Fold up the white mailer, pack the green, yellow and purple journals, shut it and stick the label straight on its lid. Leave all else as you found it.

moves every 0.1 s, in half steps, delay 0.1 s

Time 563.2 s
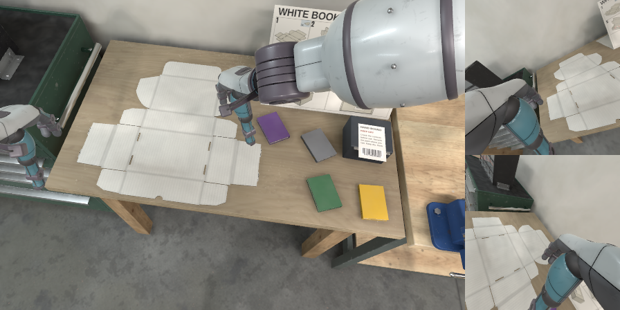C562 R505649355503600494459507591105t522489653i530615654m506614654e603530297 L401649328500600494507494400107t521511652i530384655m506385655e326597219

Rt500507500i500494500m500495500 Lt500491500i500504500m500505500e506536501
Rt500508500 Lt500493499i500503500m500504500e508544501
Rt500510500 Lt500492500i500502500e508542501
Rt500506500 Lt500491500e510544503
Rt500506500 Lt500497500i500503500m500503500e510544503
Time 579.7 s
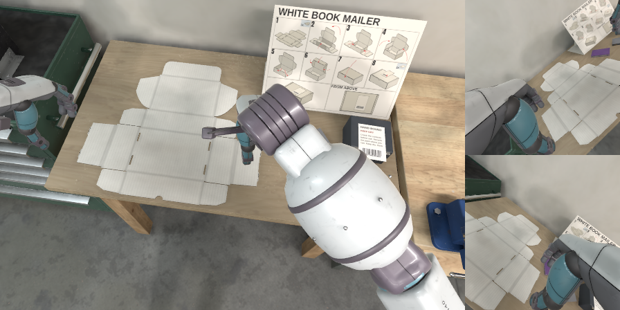C562 R509655341500600492500508600074t522511653i530605654m506605654e582631234 L401649346498600493468493405075t521490654i530394655m506395655e299630271

Re460564504
Re456564505
R500500500e453562507
Re449562508
R500502500e445560508
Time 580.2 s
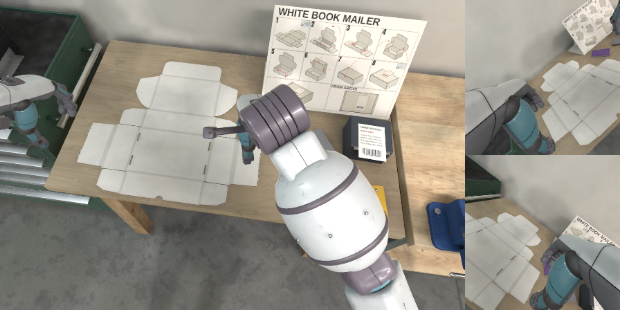C562 R509654341499600492500508600074t522511653i530605654m506605654e571647235 L401649346498600494468493405075t521490654i530394655m506395655e299630271

Re441558509
R502502500498502498500e447546510
Re471524506
hold
hold
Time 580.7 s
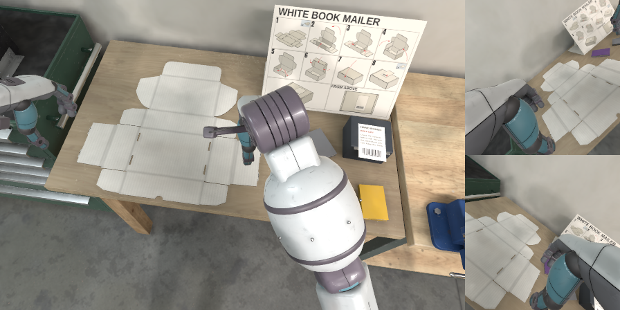C562 R509655341499600491501509600074t522511653i530605654m506605654e559660236 L401649346498600494468493405075t521490654i530394655m506395655e299630271

hold
R503528520500502498500 L500532526498498500500
R508556539500504498500 L498564555498494500500
R511574549498504500500 L500582569496492501500
R512570551498504500500 L501578571498492500500
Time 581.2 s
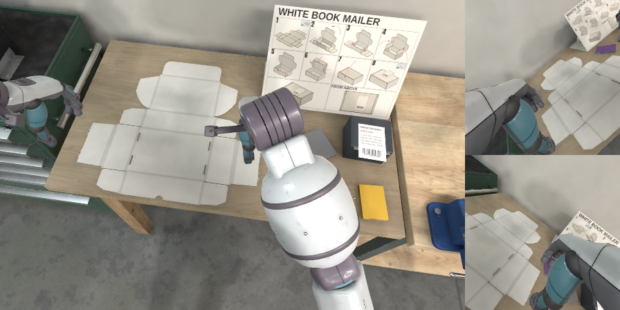C562 R510662345500600490502510599074t522511653i530605654m506605654e557661236 L401657352498600492471492405075t521490654i530394655m506395655e301633272

R513570549498506500500 L502576568500494500500
R511570545 L500578565500494502500
R509570543500504500500 L499576563500494500500
R511570545500506500500 L500576565500492500500
R510574541 L499582563498492500500e535522515
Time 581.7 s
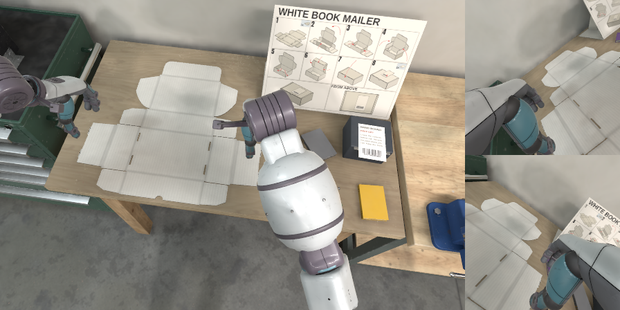C562 R514682359499599487507513599074t522511653i530605654m506605654e551665239 L401680372498599489477489403075t521490654i530394655m506395655e312642276

R509576535500504498500 L501586557
R507574521 L500584540502496502500
R502564512 L499576522
R500540502 L499548506502498500500
hold
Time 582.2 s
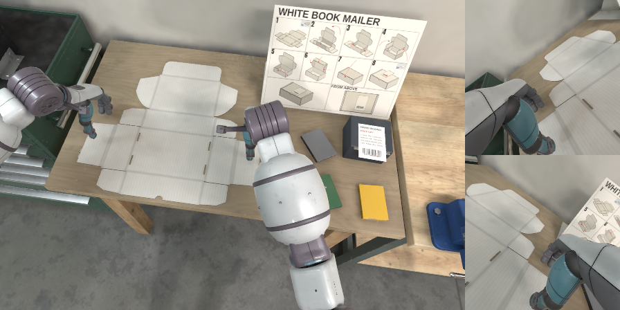C562 R515699365499599486509514599074t522511653i530605654m506605654e547668239 L401699381497599487480487403075t521490654i530394655m506395655e319647278

L500498500
R500502500
hold
hold
hold
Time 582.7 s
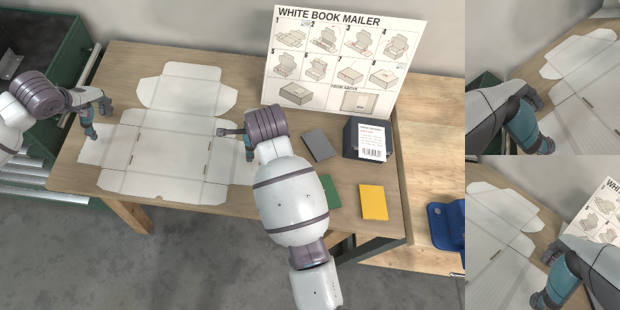C562 R515700365499599487509513599074t522511653i530605654m506605654e546669239 L401699381498599488481488403075t521490654i530394655m506395655e319648277

R500500500 L500500500
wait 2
R496512503 L498512498
R494522501 L495524495
R495524495 L497526490
R498518486 L498516488
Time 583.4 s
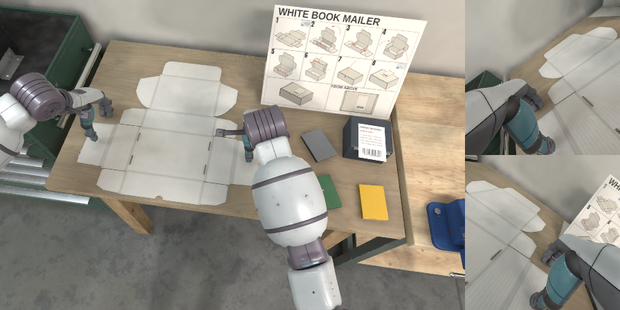C562 R515702365499599488509512599074t522511653i529605654m506605654e546670238 L401702381498599488481488403075t521490654i530394655m506395655e319649276

R497518478 L497516478i500501500
R495518470 L496516472
R495516466i501495501 L494514471i501505500
R495516466i501494501m500499501 L495514470i501506500m500502500
R495516464i501492501 L495514466i501506500
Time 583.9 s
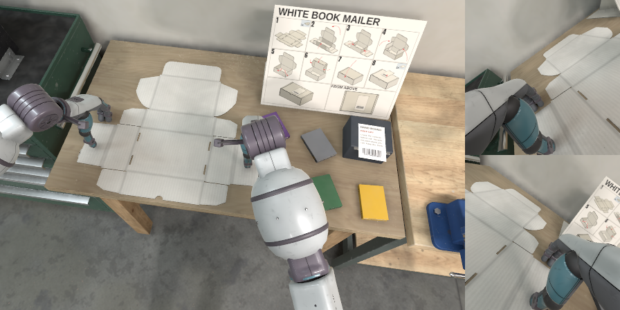C562 R514702360499600491509509599078t522511653i529611654m506606654e547672233 L400703376499600491481491402078t521490654i530391654m506393654e315650273

R494516462i500490501 L495512464i500506500e480496487
R494516458i500490501m500498501 L494512462i500506501m500503501
R494516458 L494512462
R494516462i500491500m500498500 L495512466i500506501
R495516468490502502500i500491500m500497500 L495514470492502503500
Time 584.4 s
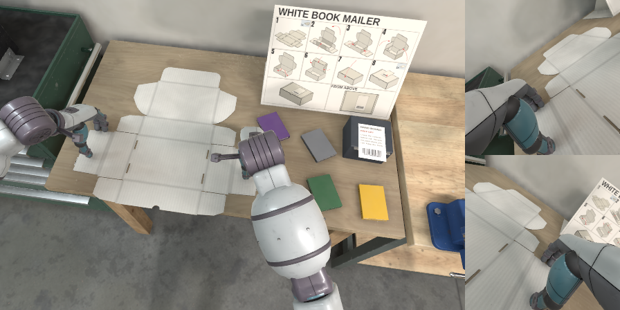C562 R512702350499600491509509599076t522511653i530607655m506607655e551674224 L399702366499600491481491402075t521490654i530394655m506394655e309650267

R496516476 L497514478m499502500
R500514484492500499500 L498514486
R500516490 L499514492
Li499506500
Li499507500m500501500
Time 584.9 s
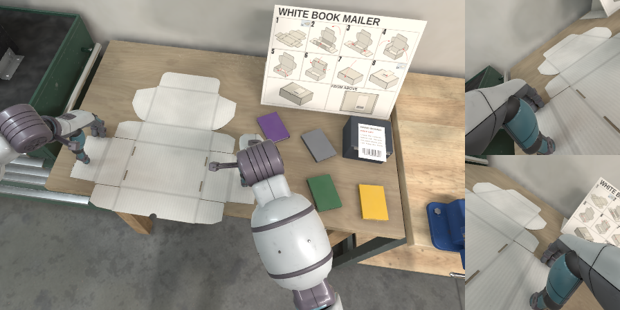C562 R512702346499600491510509599074t522511653i530605655m506605655e551675221 L398702363498600491480491402075t521490654i530394655m505395655e307649266

Ri499493499
R500510500 L500508498494500501500i500504500m501503500
R499480518492496501500 L507474505498502500500t500497500i500505500m501506500
R496448539494490503500t500502500i500497500m500498500 L516440510504504499500t500493500i500507500m501508500
R489440546501478506500t500501500i500500501m500499500 L530432487519506495500t500490500i500508500m500510500
R483468533503468508500t500507500i500498500m500498500 L541462449529508494500t500490500i500510500m500510500
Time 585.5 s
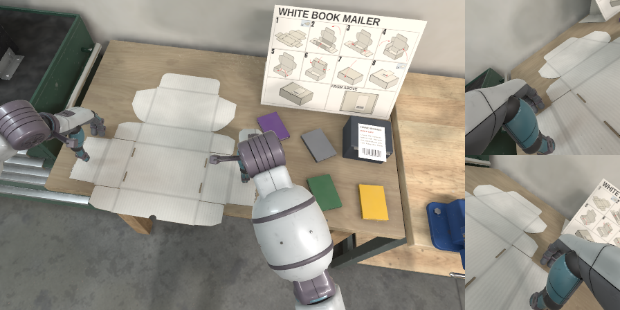C562 R511695352498599489504511599069t522511653i529598654m506604654e551671230 L400694364500600495478495403064t521485654i530400655m506402655e306648266

R476492518503466510500t500502500i500502500m500499500 L547488422533508491500t500491500i500511500m500511500e467518444
R478490517507466509500t500502500i500501500 L547484422537508488500t500490500i500511500m500511500
R479492521508464511500t500501500i500503500m500498500 L549488424537510488500t500490500i500506500m500505500
R479502519506464511500 L549494424535510489500t500495500i500506500m500504500
R479502519503464510500 L551496421535510489500t500495500
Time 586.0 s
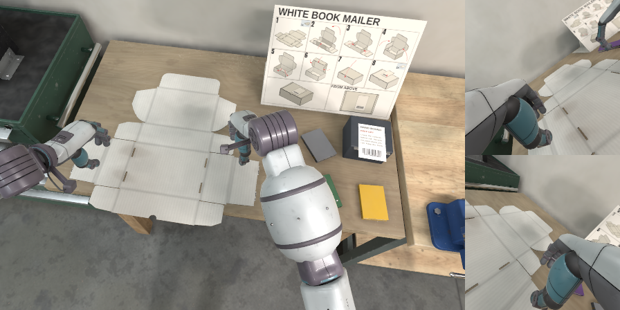C562 R505691358493600493471505596065t522515653i529600654m506602654e552668234 L413687347509596526472528408035t522470654i529415655m506416655e299654250

R479500519503464510500 L552502417535508489500t500497499
R480500517503464510500 L555512411537508488500t500490498i500506499m500503499e510558418
R480504517502464510500 L558522404537508488500t500498500i500501500m500500499
R480506517500464510500 L560532402533508489500m500499500
R482508515497464509500 L560542404530506487500e537572387
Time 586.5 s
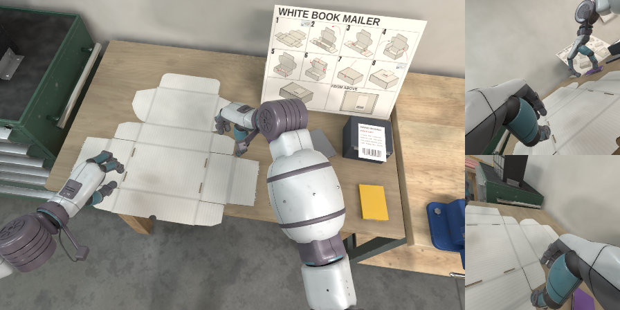C562 R500690362488599493444499583065t522516653i529600654m506601654e550665240 L426687328520583552470556423023t522463653i529421654m506419654e301666234

R484508515497464509500 L559548408528506488500t500501500m500500501e545568382
R482508515495464509500 L556558415526506488500e547560384
R482512513495464507500 L540580441519504491500e543546409
R482512513495464505500 L522594474510502497500e535530440
R484516513493464505500 L509570493504502499500e522516470
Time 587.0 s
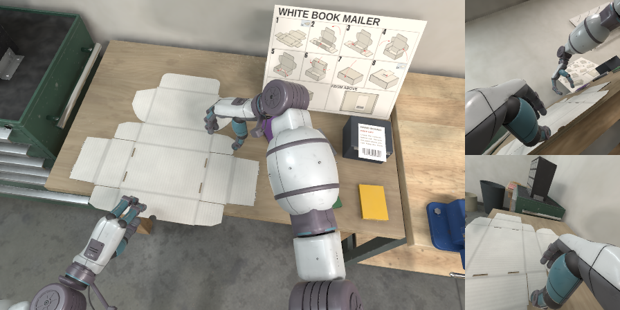C562 R495692366484598485417496556065t522516653i529600654m506601654e542658255 L441701307530565570474576440027t521466653i529419655m506418655e314684203

R484512515493464505500
R483518511491464505500
R483518511493466505500t499498500i500502500m500502500 L500502498
R485532508495470505500
R487550506494476503500
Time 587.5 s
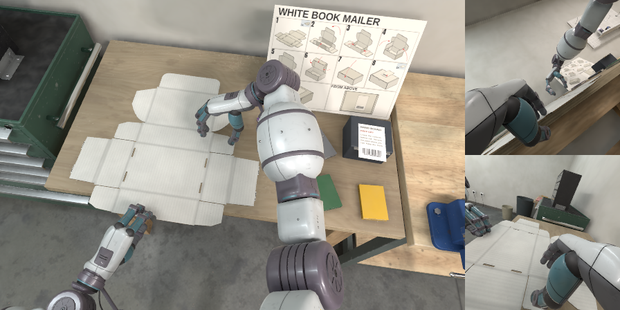C562 R491694369485596475405493530065t522516653i529601654m506601654e533650268 L442707307531564570474577441027t521466653i529419655m506418655e314684202

R492554503496486501500t500499500
R498544502
R501538496
R501536494t496500500
Rt495500500
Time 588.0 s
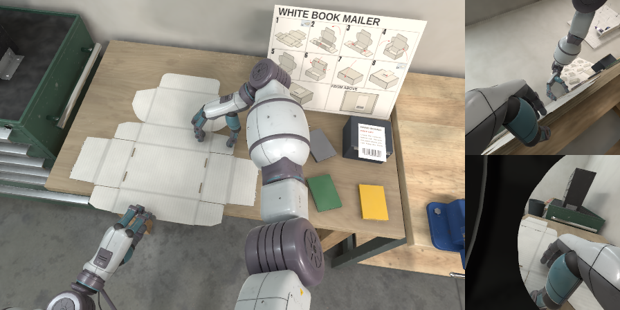C562 R489701370489595471402494518068t525514653i530602654m506602654e524644276 L441707306531564570474577441027t521466653i529419655m506418655e314684202

Rt495500501
Rt494500501
Rt493500501m500500501
L503498510m500500499
Rt492499500 L504496514
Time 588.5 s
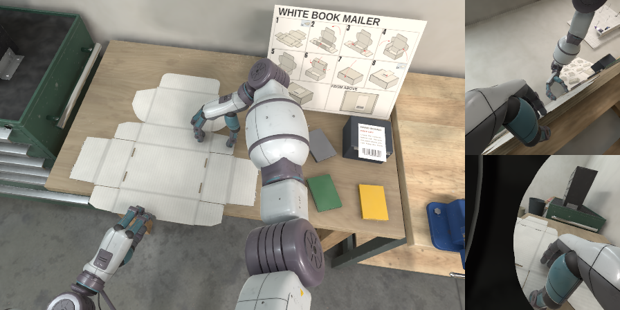C562 R489701370490595471402495518068t524514653i530602654m506602654e525645276 L441708305531564570474577441027t521466653i529419655m506418655e314684202

Rm500501502 L504496514
Rt491499500
Rm499501502
Rt490500500
hold
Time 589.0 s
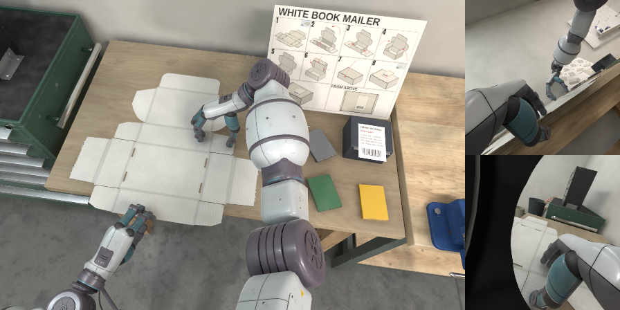C562 R489701370489595471402495519068t524514654i530602654m506602654e525645276 L442707307531564570474577441027t521466653i529419655m506418654e315684203

Rt489499499 L503500520
L506498538
Rt489499499 L508498551
Rm500502501 L506500554e510502537
Rt488500499 L505474544496500501500e499494545
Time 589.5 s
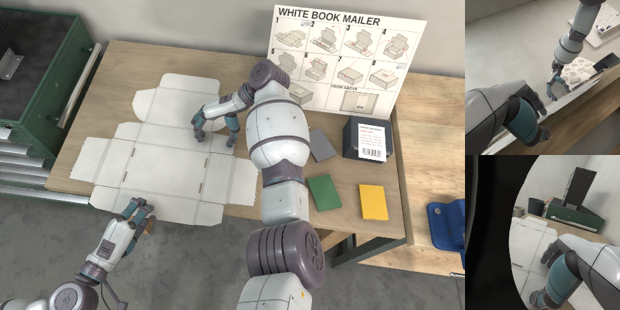C562 R489701370489595471402494519068t523514653i530602654m505602654e525646275 L443707312531564570474577441027t521466653i529419655m506418654e317685206

Rm501502501 L504430528494500501500e486482553
L506402523490500503500e482474566
Rt487499499 L506398527489500506500e486472579
L508402537489500506500e491470590
L509406545489500506500e500470595
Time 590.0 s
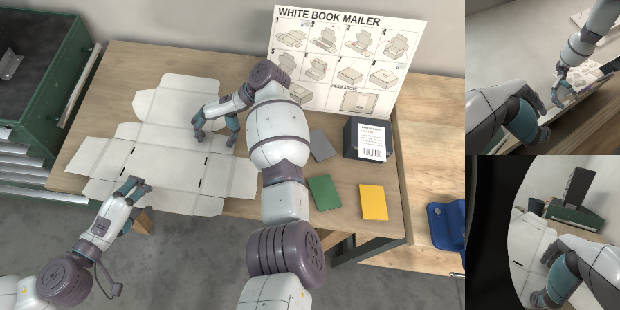C562 R489701370489595471402494519068t523514653i530602654m506602654e525645275 L444687320529569566472572436028t521467654i529419655m506418654e314679226

L511408557489500506500e509468600
Rt487499499 L512416565488500504500t500498499e516466603
Rt486499499 L513422575488500504500
L515430583488500504500t500497499
Rm500502502 L516438591489500506500
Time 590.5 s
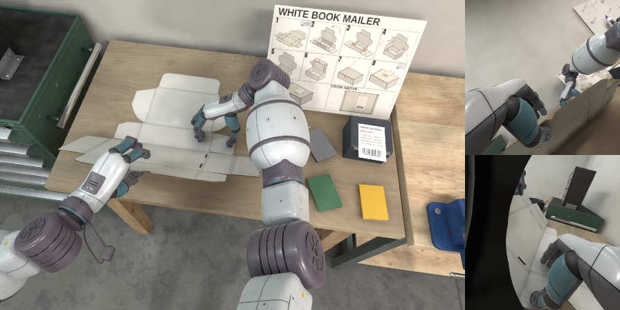C562 R489701370489595471402495520068t522514653i530602654m506602654e525646275 L446664335526577559469564430029t522468653i529419655m506418654e319671253

Rt486499500 L516448595489500506500t500496500e530452591
L516458593490500503500
Rt485499499m500503501 L513470585490500503500
L505496536496500501500t499497499
L495516468504500497500
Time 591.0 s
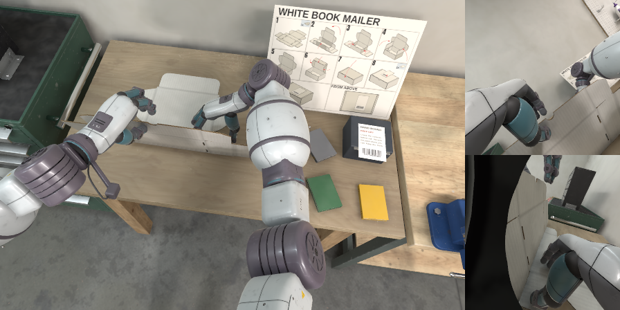C562 R489701370489595471402495520068t522514654i530602654m506602655e525645275 L449652357522583552467556424027t522466654i529419655m506418654e326662270

L488540423510500497500e464534435
L487548415512500496500
L488558423510500497500
Rt486498498 L489568429509500495500t500501500
R501512494t485494498i500504500m500507500 L490576433509500495500
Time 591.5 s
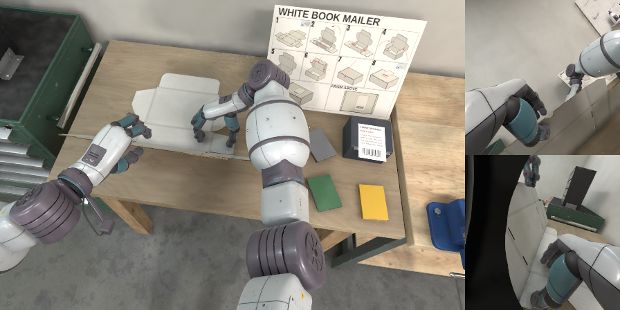C562 R489701370489595471402495520068t521514654i530602654m506603655e525645275 L446662337526577558469563429025t521464653i529419655m506418654e318672249

R497472482t485496498i500501500m499504500 L490580437510500497500e475534405
R478446475499498504500t488493498i500503500m500506500 L494572450510500497500t500501501e480524420
R447440472499500504500t505494500i500505500m500504499 L496556462508502497500e488516435
R420462464494500503500t512494501i500507500m500505499 L495554470506500497500e496514444
R405482464492500503500t512497502m500502500 L494558475504500497500e498516448
